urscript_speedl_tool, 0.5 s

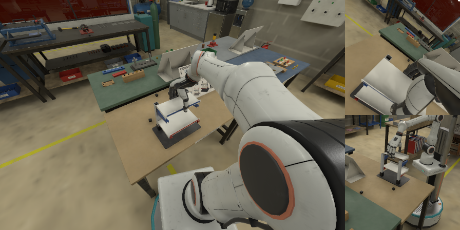R 39 489 503, 8 99 -11, -57 13 81, 88, tips 22 11 177, 30 121 177, 6 118 178, -18 122 173, -39 125 155. Base. Head -11 49. Camera 756, 0 76 65, 100 0 0

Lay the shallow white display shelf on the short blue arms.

speedl(in_tool([-0.002, 0.006, 0.021, 0.10, -0.12, 0.00]), a=5)
rq_move(119)
set_thumb([-0.002, -0.003, 0.000])
set_index([0.000, 0.000, 0.000])
set_middle([0.000, 0.000, 0.000])
set_ring([0.002, 0.001, 0.000])
set_little([-0.003, -0.002, 0.001])
set_base([0.000, 0.000, 0.000])
set_head([0.00, 0.00])
